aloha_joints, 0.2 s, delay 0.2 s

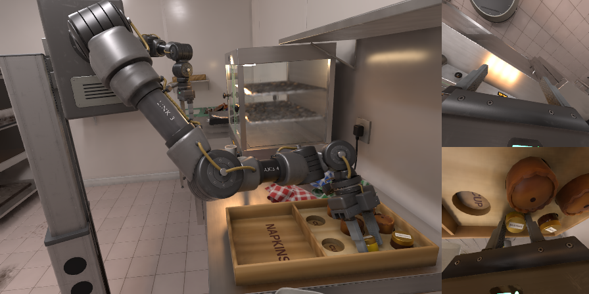R joints 22 27 -11 71 30 -89 58, 533 -575 42, 3 -50 -87, 100 6 0, 42. L joints 97 51 -105 126 -79 -2 164, 416 325 225, 0 0 -100, 0 100 0, 110. Torso joints 945. Base. Camera 32 -913 456, 39 87 -30, 90 -42 -7
[1.696, 0.895, -1.841, 2.205, -1.386, -0.038, 2.867, 1.00, 0.390, 0.475, -0.194, 1.241, 0.519, -1.555, 1.007, 0.38, 0.945, 0.000, 0.000, 0.000]

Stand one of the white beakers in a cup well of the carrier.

[1.696, 0.897, -1.841, 2.205, -1.385, -0.039, 2.865, 1.00, 0.391, 0.488, -0.204, 1.268, 0.525, -1.584, 1.007, 0.38, 0.945, 0.000, 0.000, 0.000]
